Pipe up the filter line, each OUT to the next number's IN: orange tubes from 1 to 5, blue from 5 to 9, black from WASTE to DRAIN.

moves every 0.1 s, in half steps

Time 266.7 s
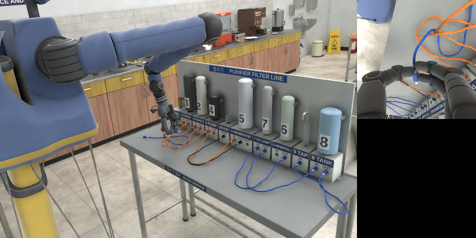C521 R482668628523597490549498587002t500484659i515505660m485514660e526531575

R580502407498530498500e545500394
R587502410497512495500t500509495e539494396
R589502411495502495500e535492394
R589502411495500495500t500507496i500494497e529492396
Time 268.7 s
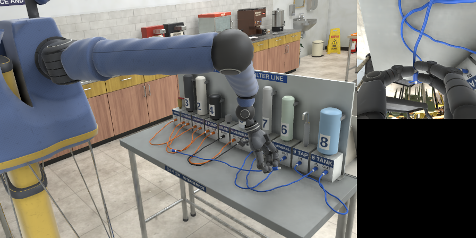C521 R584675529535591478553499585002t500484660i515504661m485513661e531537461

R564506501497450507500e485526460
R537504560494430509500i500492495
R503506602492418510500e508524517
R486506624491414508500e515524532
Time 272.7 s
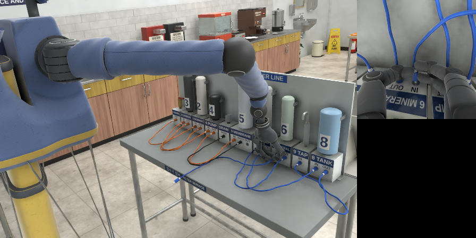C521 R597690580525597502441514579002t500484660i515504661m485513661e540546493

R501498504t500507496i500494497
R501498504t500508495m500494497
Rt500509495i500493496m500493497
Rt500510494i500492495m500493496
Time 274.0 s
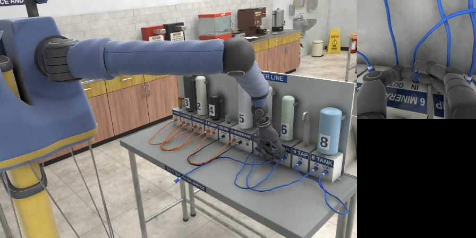C521 R598689581525597502441514579002t500484660i515504660m485514661e540547495

R512494518e503498524
R514492519e502504520
Re501506512
hold
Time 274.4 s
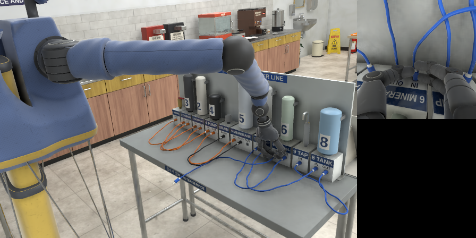C521 R599689582525597502441514579002t500484659i515504660m485513661e540546497

hold
hold
R504496507
R498496502t500506496i500498498m500495497
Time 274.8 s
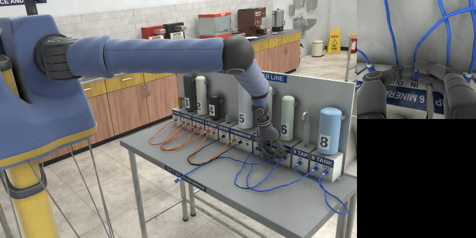C521 R599689582525597502441514579002t500484659i515504660m485513661e540546497

R498496502t500499498i500509499m500502498
R498494502t500493500i500516500m500507499
R494478501t500492501i500517501m500509499
R485464497500496500500t500493501i500513501m500509500
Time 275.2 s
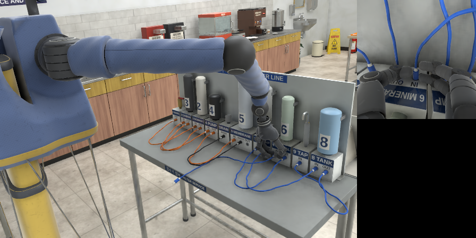C521 R599687582526597502441514579016t500479659i515517660m485518660e540545495

R459458488498480502500t500498499i500505500m500506500
R430462480495458507500t500500499i500501500m500502500
R406480481494436509500i500499500m500499500
R395498488492422510500e492504453
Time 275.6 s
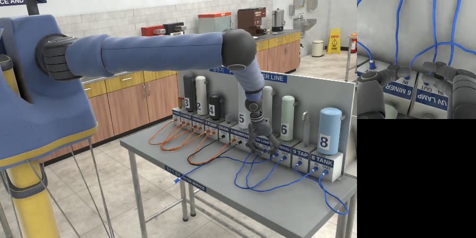C521 R585681578520598507419513557023t500477658i515522660m485523660e538539485

R392510491488416509500
R392512491488414509500
R390510491485414507500e497510486
R389510489485414505500e499514494
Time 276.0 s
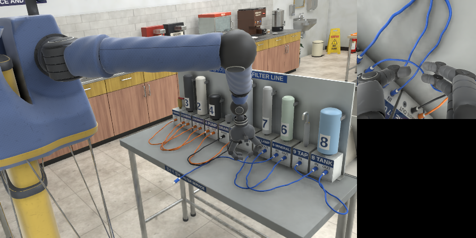C521 R561683576510599507401511495022t500477658i515522660m485522660e537540479

R389510489484412503500
R392508491485414499500
R391508489485414497500
R391510489485414495500e505522513
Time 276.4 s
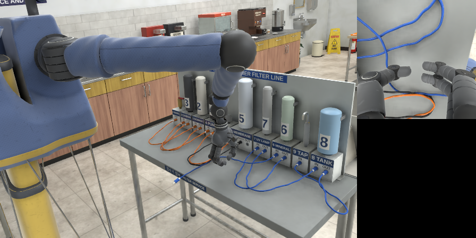C521 R537686573508600502426507433022t500477658i515522660m485522660e537540482

R392508491486414493500
R391510489488414492500e503530514
R394508490490416490500e502538510
R396508490494418489500
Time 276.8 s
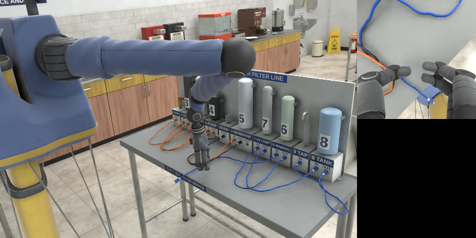C521 R517688571513599500476503403022t500477658i515522660m485522660e538547485

R400508491495420487500
R402508492497424486500
R415506494498434490500e494544489
R434504496500448492500e489548470
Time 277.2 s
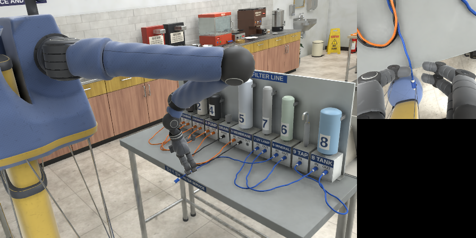C521 R494690569521597508540499409022t500477658i515522660m485522660e538554489

R454504494501464494500e491534469
R471502496502478498500
R484498499500488500500
hold
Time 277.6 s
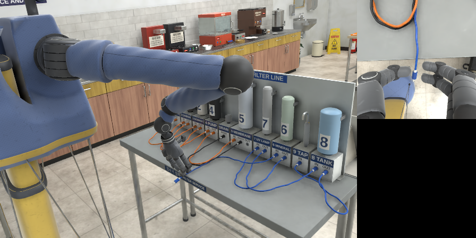C521 R487691568521597513558498419022t500477658i515522660m485522660e537559486

R497498503
hold
hold
hold
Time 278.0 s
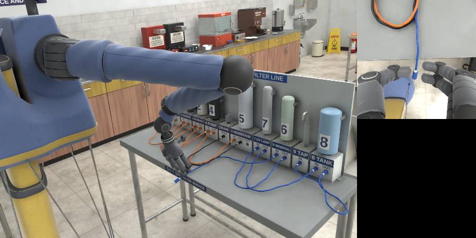C521 R487691568521597513558498419022t500477658i515522660m485522660e537559486

R493508497502504500500
R489522496502510498500
R489532494502512498500
R489538494502512498500
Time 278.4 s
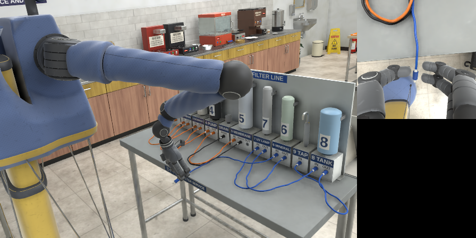C521 R486697567523596512552498415022t500477658i515522660m485522660e537563488

R491534496
R494528499500504500500
R494518501500502500500
R494510501
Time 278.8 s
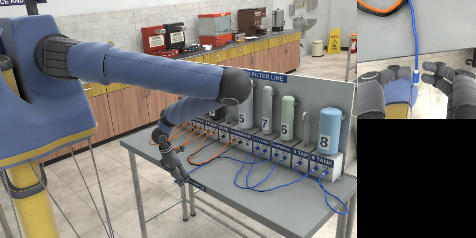C521 R485703567524596512550498413022t500477658i515522660m485522660e536569489

R496504501
hold
hold
R498496500
Rt500504500i500496500m500496500
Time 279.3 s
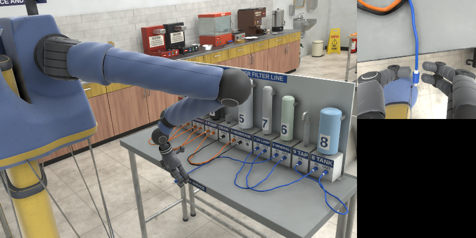C521 R485704567524596512550498413022t500477658i515521660m485522660e536569488

R498496500500498500500i500495500
R498494500t500504500m500496500
Rt500503500i500495500m500496500
Rt500503500i500495500m500496500
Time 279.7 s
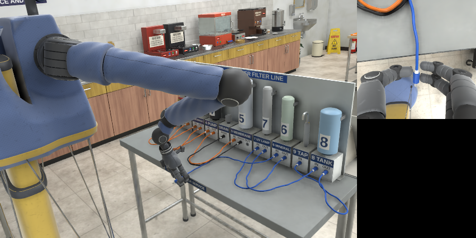C521 R485703567524596512551498414012t500482659i515516660m485517660e536569487

Rt500503500i500495500m500496500
Rt500499500i500495500m500501500
Ri500495500m500501500
Ri500495500
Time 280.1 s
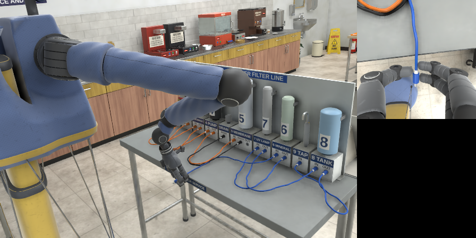C521 R485703567524596512551498414010t500481659i515511660m485517660e536569487

Ri500495500
Ri500495500
Ri500494500
Rt500502499i500499499
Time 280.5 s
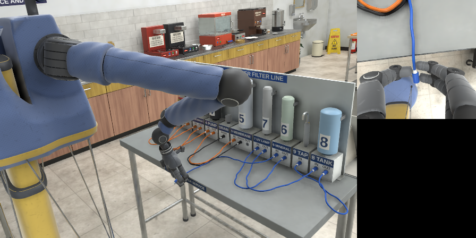C521 R485703567524596512551499414009t500480659i515506661m485517660e536569487

Rt500505498i500498498m500497499
Rt500506498i500498498m500496499
Rt500506498i500497498
hold
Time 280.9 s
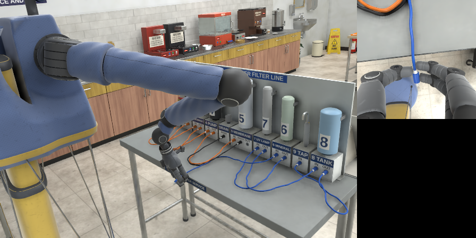C521 R485703567524596512551499414007t500482659i515507660m485516660e536569487

R496494501i500496498m500496498
R496488501500502500500t500505497
R497480503498502502500m500495498
R496470501495500507500t500506497
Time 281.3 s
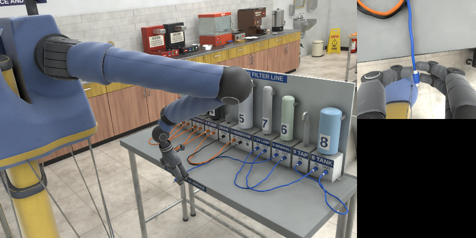C521 R485700567522597511550499413006t500482659i515507660m485516660e536568488

R496450501491500514500
R496432501488500519500
R498424500486500521500t500507497i500495498m500494498e507432494
R496426499486500521500t500508496i500494497m500494497e506434491
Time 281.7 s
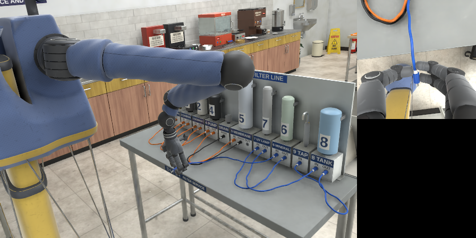C521 R484686566508600503550499414006t500483659i515506660m485516660e538556488

R496442501489500517500m500493497e502452491
R498462500492500510500t500509495i500493496m500492496
R498482500495500505500m500492497
R498492500498500502500
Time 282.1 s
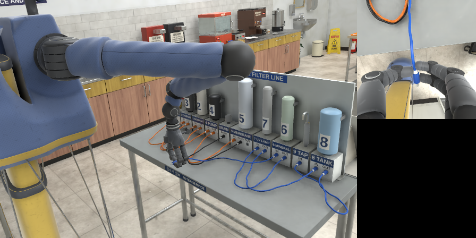C521 R484680566501600499550498414005t500483659i515506660m485516660e538549488

hold
hold
R498494502500506500500
R501488504498516502500
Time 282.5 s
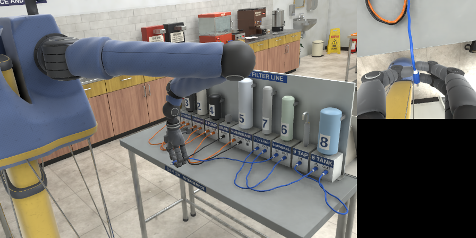C521 R484679566501600499548499413005t500483659i515506660m485516660e538548487

R506480507497530505500
R510472510497542507500
R515464511498556511500e493478469
R519456514499568513500e491478457
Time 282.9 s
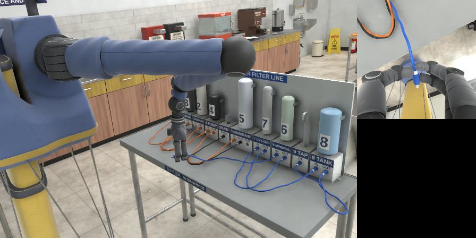C521 R487673568493600498512499401004t500484658i515505660m485515660e538545484

R522450516501578514500e486478444
R522448516503582514500
R522448516505584513500
R524446517507584513500
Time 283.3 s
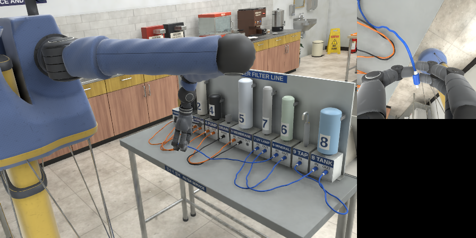C521 R493661572485599507450499413004t500484658i515505660m485515660e535541471

R524444515509584512500
R527438513510584510500e467488411
R532428507512584508500e461480412
R535420503511584506500e459484415
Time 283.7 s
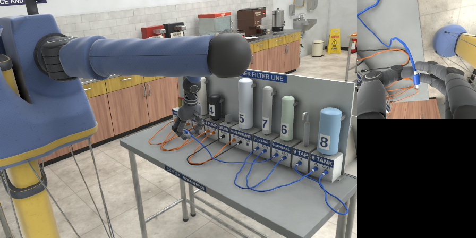C521 R499649575487597522411499454004t500484658i515505659m485515660e528538454

R541412499511584504500e460484419
R542408495511584502500e463480434
R546408494510584500500e471476449
R546416496510582498500e482478471
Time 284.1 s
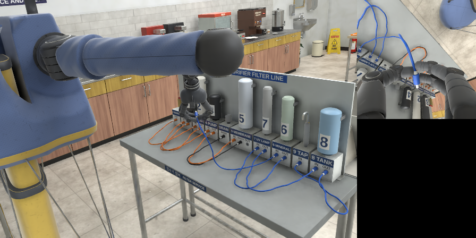C521 R511627574507594534403498524004t500484658i515505659m485515660e521533441

R549432500509580496500e495478497
R556456504507580496500e510484518
R560508512505566497500e520496537
R558566520503546495500e525518542
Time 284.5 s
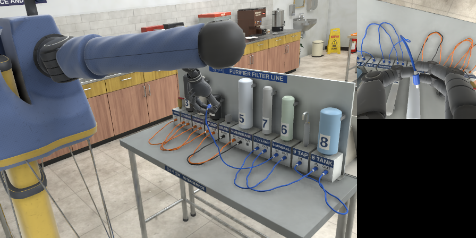C521 R524624575527592530429497570004t500484658i515505659m485515660e523529445

R550602522501524496500e525542540
R540616522500508498500e518554527
R539616528502502500500e515554521
R543610538506502499500i500494497e511552522
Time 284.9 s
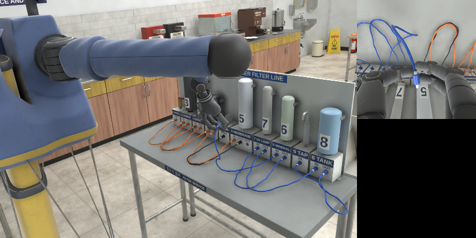C521 R535649582529591529435497576004t500484658i515505659m485515660e528538454

R552598550506504501500
R560590563507506505500
R564584570504506511500
R565580572500506518500e526538582
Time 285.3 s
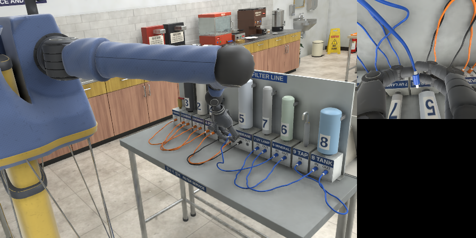C521 R547666594526592530439491579003t500484658i515505659m485515660e533548467

R562576569497504523500i500494497e526528595
R558572561493502524500
R550560551491500522500
R537550539488500521500
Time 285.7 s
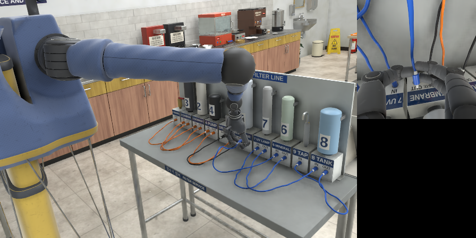C521 R562684608507597524444484581003t500484658i515505659m485515660e538553488

R524534526489498517500
R514520516492498510500
R506508507495498505500
R500500502498500500500
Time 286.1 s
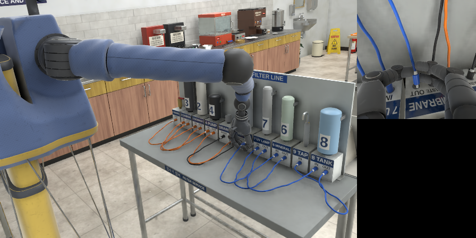C521 R565688611499598518444484581003t500484658i515505659m485515660e540556500

hold
hold
hold
hold
R500508498495496507500
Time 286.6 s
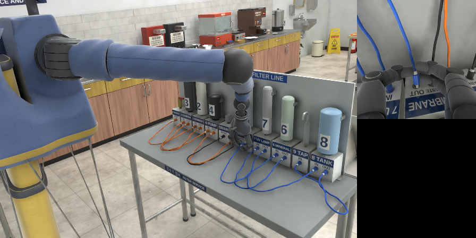C521 R565688611499598518444485581003t500484658i515505659m485515660e540556501

R502514498492494512500
R505510503493496508500
R506500507
R505498505t500509496m500493497
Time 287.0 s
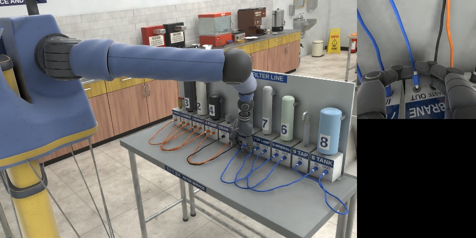C521 R566690611493599515442484580003t500484658i515505659m485515660e540557506

hold
hold
hold
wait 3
R498500502
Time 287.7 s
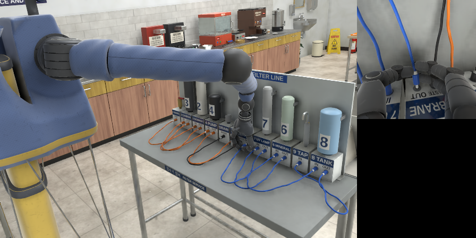C521 R566690611493599515442484580003t500484658i515505659m485515660e540557506

hold
hold
hold
hold
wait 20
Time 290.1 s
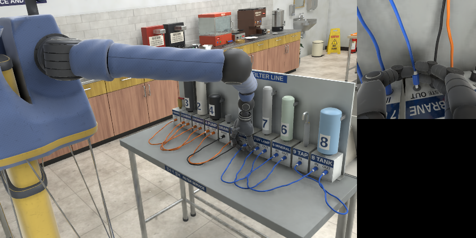C521 R566690612493599515442484580003t500484659i515505659m485515660e540557506

hold
hold
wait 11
R496484499
R490470492
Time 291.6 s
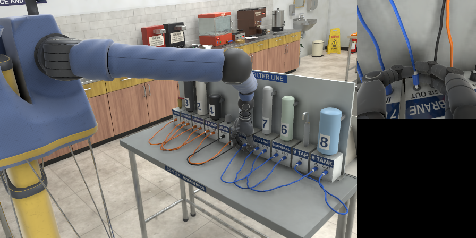C521 R566689611493599515442484580003t500484659i515505659m485515660e540557506

R472462473493492497500i500493497
R453464453489482494500
R444488440486478493500
R443518436486476493500m500492497
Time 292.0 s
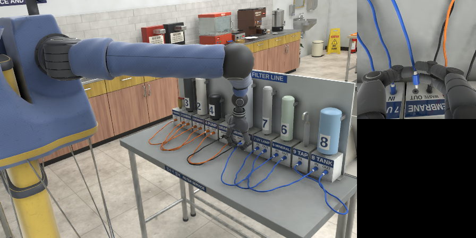C521 R560684604495599509435490575003t500484659i515505659m485515660e540552500

R452536449491480494500
R463544461493486495500
R477544478495492497500
R488540490496496501500
